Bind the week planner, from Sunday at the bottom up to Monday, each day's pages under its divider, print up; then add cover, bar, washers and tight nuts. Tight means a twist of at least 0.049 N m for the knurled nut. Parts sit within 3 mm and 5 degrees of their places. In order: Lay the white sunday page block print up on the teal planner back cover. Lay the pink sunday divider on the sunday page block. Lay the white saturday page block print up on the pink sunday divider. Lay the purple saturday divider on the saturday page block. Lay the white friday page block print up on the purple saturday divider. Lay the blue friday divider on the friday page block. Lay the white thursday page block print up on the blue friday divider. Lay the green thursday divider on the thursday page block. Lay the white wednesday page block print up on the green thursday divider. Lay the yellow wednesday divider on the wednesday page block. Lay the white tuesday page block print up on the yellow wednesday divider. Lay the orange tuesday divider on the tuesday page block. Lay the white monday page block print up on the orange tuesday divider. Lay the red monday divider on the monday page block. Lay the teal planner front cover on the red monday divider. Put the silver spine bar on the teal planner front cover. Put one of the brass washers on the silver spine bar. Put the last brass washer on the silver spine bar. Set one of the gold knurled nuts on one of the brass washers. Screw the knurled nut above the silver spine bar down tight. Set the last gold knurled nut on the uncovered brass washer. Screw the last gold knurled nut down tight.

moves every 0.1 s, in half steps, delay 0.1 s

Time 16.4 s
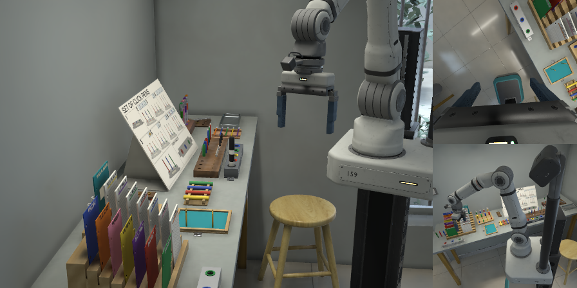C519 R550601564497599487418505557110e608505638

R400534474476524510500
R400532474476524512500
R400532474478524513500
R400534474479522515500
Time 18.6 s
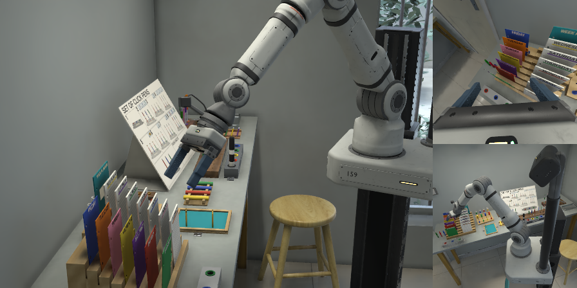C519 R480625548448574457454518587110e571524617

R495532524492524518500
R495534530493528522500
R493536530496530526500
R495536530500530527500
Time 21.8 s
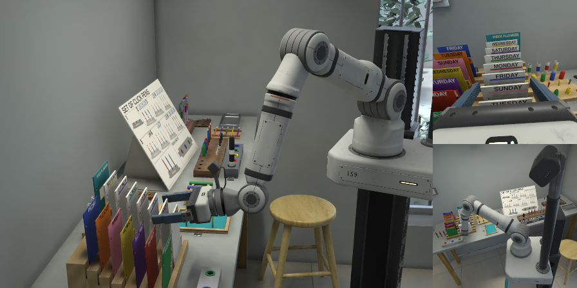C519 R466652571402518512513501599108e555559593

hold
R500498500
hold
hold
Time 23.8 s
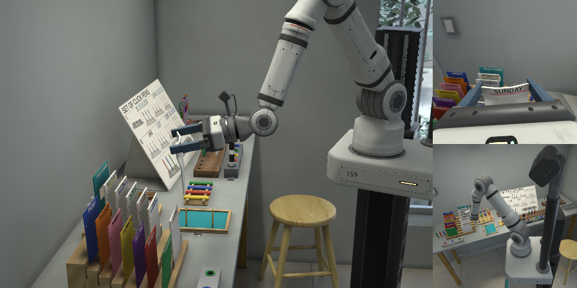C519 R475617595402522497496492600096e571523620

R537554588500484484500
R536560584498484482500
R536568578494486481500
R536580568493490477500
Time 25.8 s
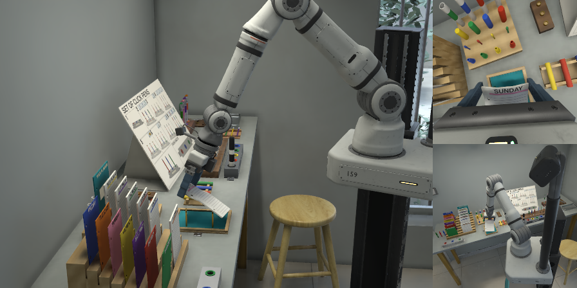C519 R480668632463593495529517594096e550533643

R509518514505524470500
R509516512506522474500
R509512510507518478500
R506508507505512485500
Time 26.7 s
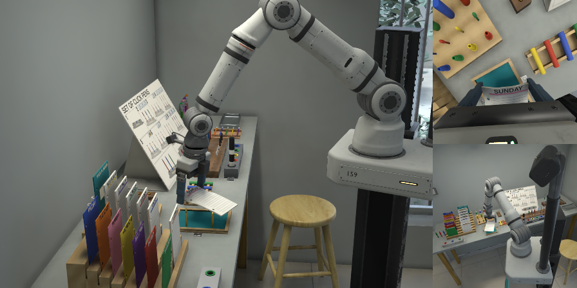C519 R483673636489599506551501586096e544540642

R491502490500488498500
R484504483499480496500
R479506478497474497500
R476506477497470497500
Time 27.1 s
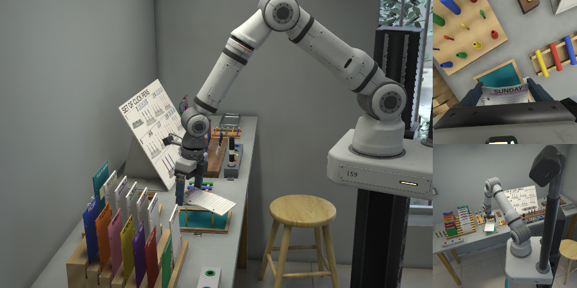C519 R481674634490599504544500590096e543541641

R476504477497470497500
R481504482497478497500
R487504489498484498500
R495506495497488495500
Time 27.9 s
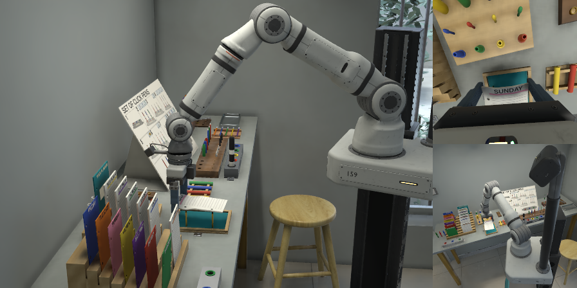C519 R475677628499600498517502598096e538549640

R498504498500490500500
R496502499501490504500
R496502499501492506500
R498506498502498508500
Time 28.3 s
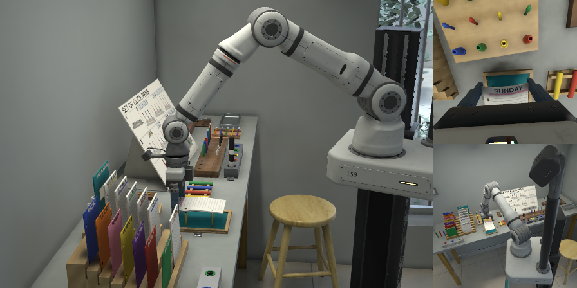C519 R475678628501600498510502599096e536551640

R500510500502504508500
R502512502501506504500
R502512502
R500518502
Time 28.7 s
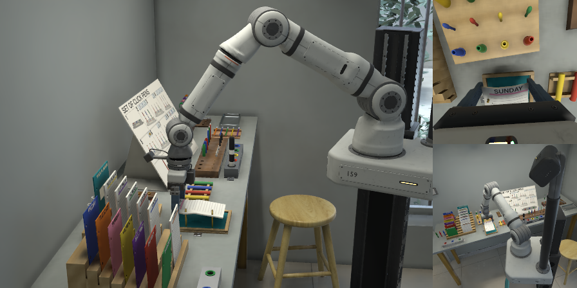C519 R474680628496600499511502599096e537551639

R500524500500498500500
R500520500
R498514498500498500500
hold
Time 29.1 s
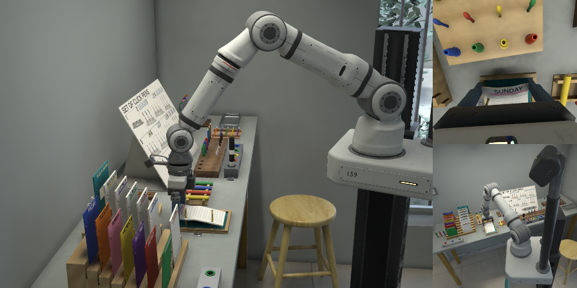C519 R475685628497600499511502599096e535554639

R500502500
hold
hold
R500498500500500500514
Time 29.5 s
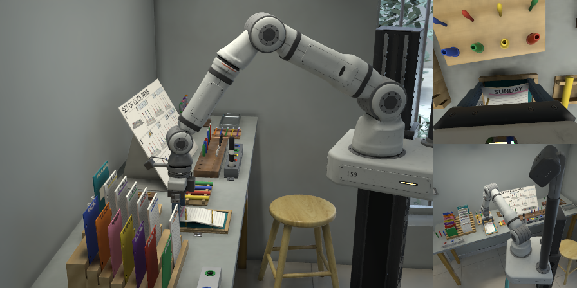C519 R474686628497600499510502599096e534554639

hold
hold
hold
hold
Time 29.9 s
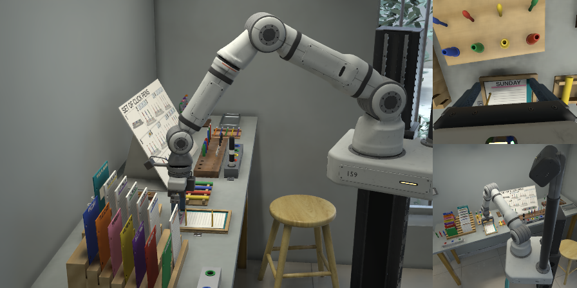C519 R474686628497600499510502599110e535554639

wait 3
R500498502
R499496504
R500488498497498503500
R500478490495498507500
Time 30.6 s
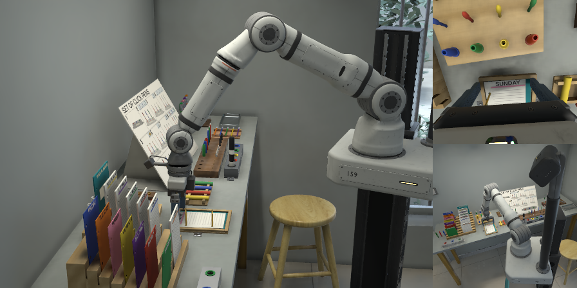C519 R474685628496600498510502599110e535554639

R501458477493498514500
R500438465488498521500
R498422453488498527500
R496414446487496534500
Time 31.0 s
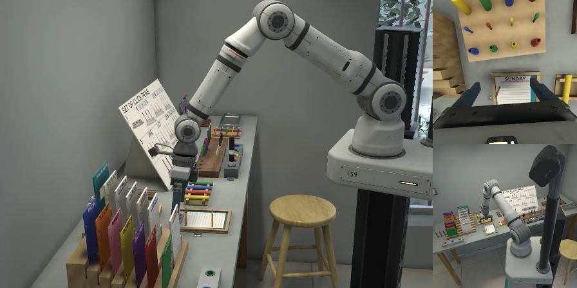C519 R474675623484598492508510599110e540546639

R493416436490494535500
R493422432492494537500
R488430423494492536500
R485438415496492536500
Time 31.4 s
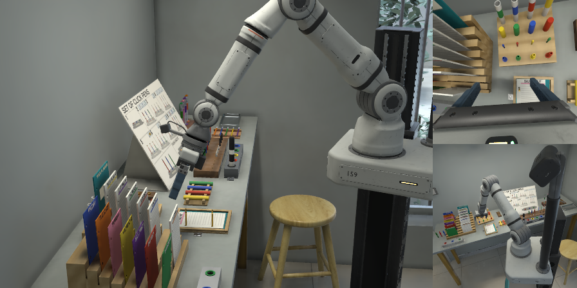C519 R473657609459590484500518598110e552533635

R480446406498492535500
R479452398498492535500
R476456395500496537500
R476460395502496536500
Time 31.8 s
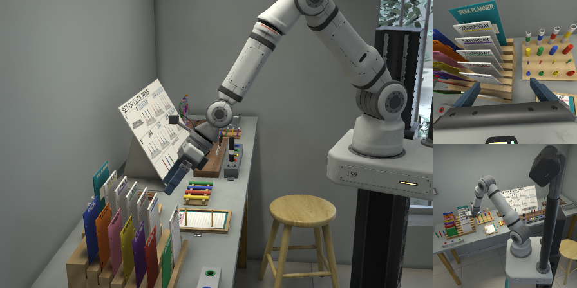C519 R468646588438576479489518598110e559529627

R476464397504498536500
R475466399504502536500
R475472399507506537500
R473478401508508537500
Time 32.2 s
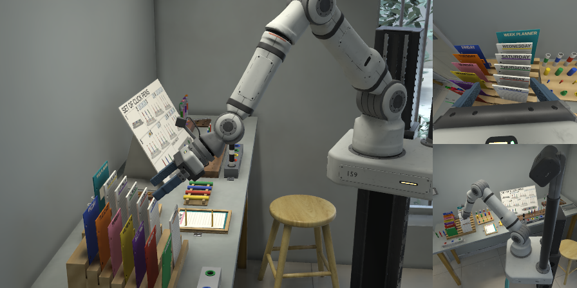C519 R463638566420557482486511598110e561533614

R473484408508512535500
R474490414508516533500
R473496420507520531500
R475500426505522530500
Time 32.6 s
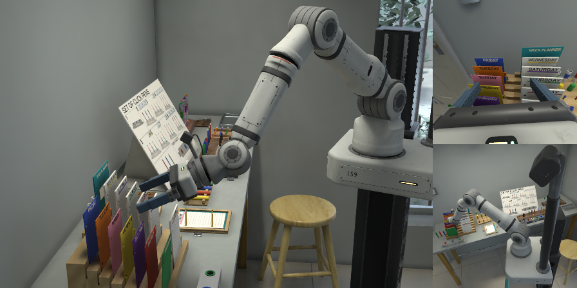C519 R457636547407536494495501600110e560546598

R477502437504520526500
R483504451501518520500
R490502467499514513500
R494500483498508509500
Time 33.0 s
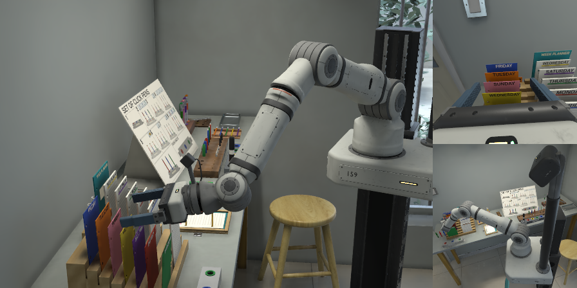C519 R453636534402520510510500600110e559565585

R498498492
hold
R500498500500500500500
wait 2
R494510501
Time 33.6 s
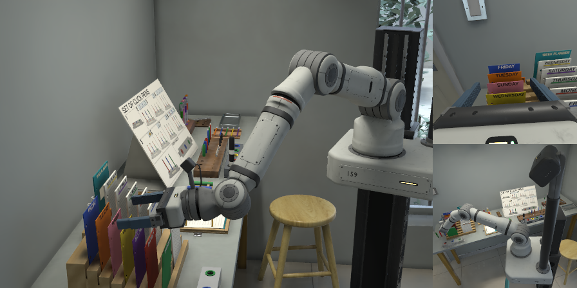C519 R453636533402518512512500599110e559570582

R486520501
R474524502
R466518504
R466512506
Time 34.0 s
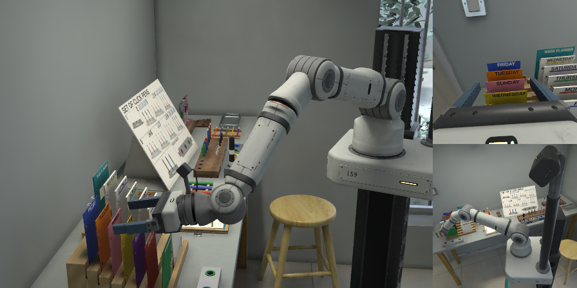C519 R450640533402518512512500599110e557574582

R472506504
R486504501
hold
hold
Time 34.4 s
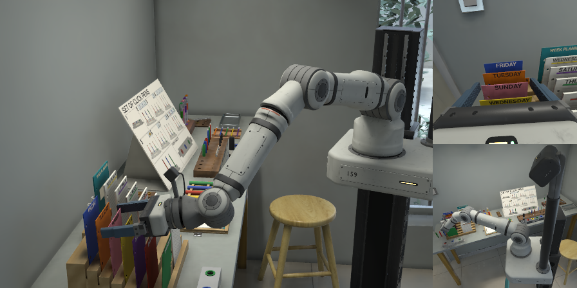C519 R444642534402518512512500599110e554579583

R500498502500500500484
hold
hold
hold
hold
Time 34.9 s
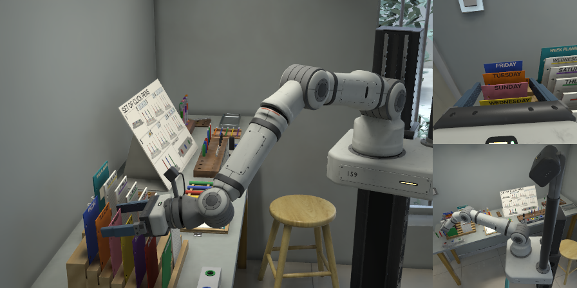C519 R444642534402518512512500599101e554579583

hold
R502500500500500500497
hold
hold
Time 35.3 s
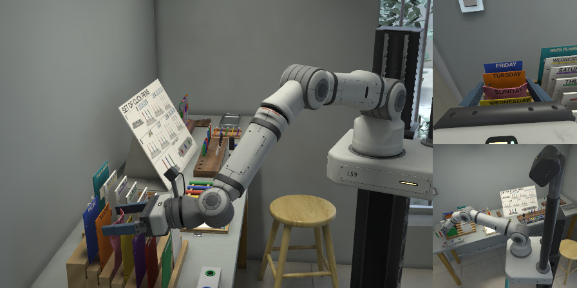C519 R444642534402518512512500599092e554579583

R500500500
hold
hold
R500488500500500500503
R498476500
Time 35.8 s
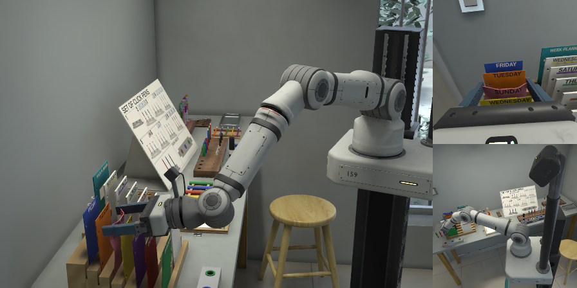C519 R444642534402518512512500599092e554579583

R498454500
R498438502
R498418502500500500497
R497402503502500500500
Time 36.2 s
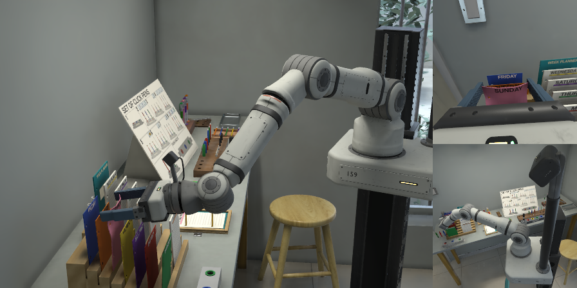C519 R444631534402518512512500599095e555573584

R496392501
R497394507
R509412529504498501500
R523436556513496501500
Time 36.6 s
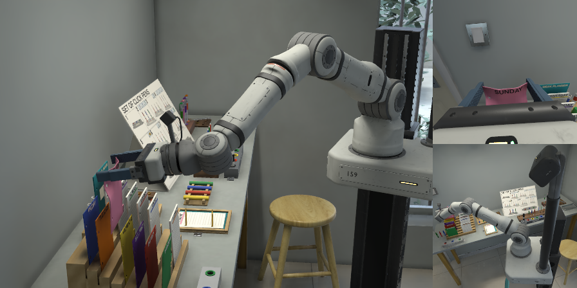C519 R443609535402518512512499599093e558560588

R537472580516494500500
R543504591516494500500
R546522594516492498500
R546526594514490499500
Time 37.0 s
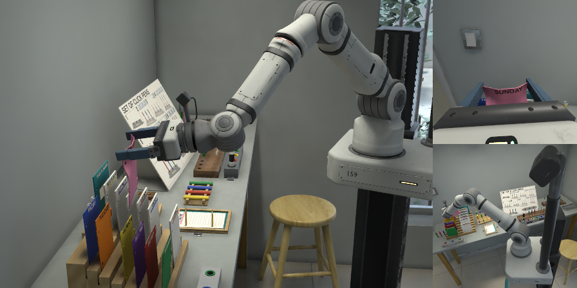C519 R451605552402516509507488599093e563543598

R546526594512490497500
R546526594509490496500
R546530592505490495500
R544532593503490495500
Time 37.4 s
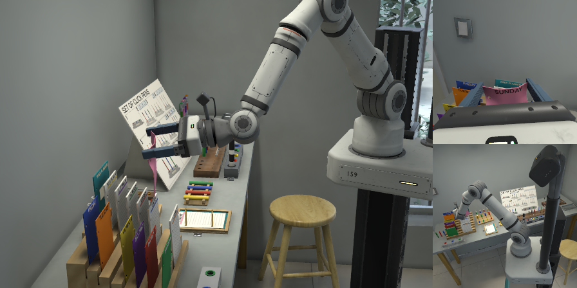C519 R461610572402518502498479598093e567531609

R543536591503488493500
R545540588500488492500
R545544588495488489500
R544546586493488487500
